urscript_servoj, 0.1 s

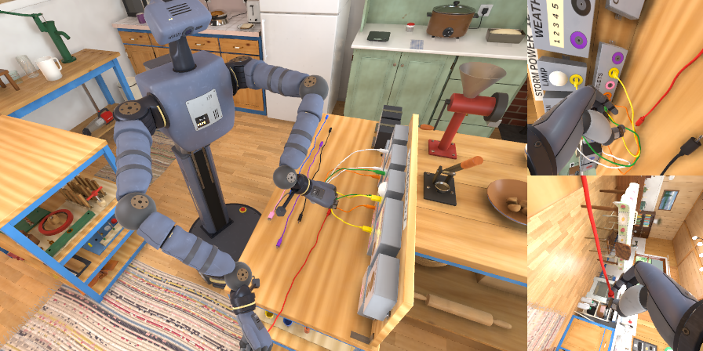R joints 78 31 -117 60 16 -51 47, 741 -385 889, 25 -78 -57, 96 29 3, 2, tips 15 34 124, 17 57 126, 7 45 63, -10 42 56, -22 42 51. L joints 95 9 -120 83 58 -93 84, 586 127 951, -12 56 -82, -97 -25 -3, 13, tips 15 -27 124, 15 -66 126, 6 -44 74, -10 -40 66, -21 -39 60. Torso joints 744. Base. Camera 904 -406 1691, -55 45 -70, 69 72 -7
servoj([1.3682, 0.5389, -2.0386, 1.0406, 0.2870, -0.8878, 0.8253]) # right
rq_move(250) # right
set_thumb([0.015, 0.034, 0.124]) # right
set_index([0.017, 0.057, 0.126]) # right
set_middle([0.007, 0.045, 0.063]) # right
set_ring([-0.010, 0.042, 0.056]) # right
set_little([-0.022, 0.042, 0.051]) # right
servoj([1.6552, 0.1494, -2.0996, 1.4568, 1.0182, -1.6260, 1.4656]) # left
rq_move(221) # left
set_thumb([0.015, -0.027, 0.124]) # left
set_index([0.015, -0.066, 0.126]) # left
set_middle([0.006, -0.044, 0.074]) # left
set_ring([-0.010, -0.040, 0.066]) # left
set_little([-0.021, -0.039, 0.060]) # left
set_torso([0.744])
set_base([0.000, 0.000, 0.0000])

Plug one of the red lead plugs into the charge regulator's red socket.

servoj([1.3653, 0.5621, -2.0328, 1.0021, 0.2940, -0.8455, 0.8093]) # right
rq_move(255) # right
set_thumb([0.016, 0.043, 0.122]) # right
set_index([0.018, 0.048, 0.123]) # right
set_little([-0.021, 0.041, 0.051]) # right
servoj([1.6282, 0.1159, -2.1198, 1.3987, 1.0192, -1.6090, 1.4792]) # left
rq_move(223) # left
set_thumb([0.016, -0.028, 0.124]) # left
set_ring([-0.010, -0.040, 0.065]) # left
set_little([-0.021, -0.039, 0.059]) # left
set_torso([0.743])
set_base([0.000, 0.000, -0.0004])
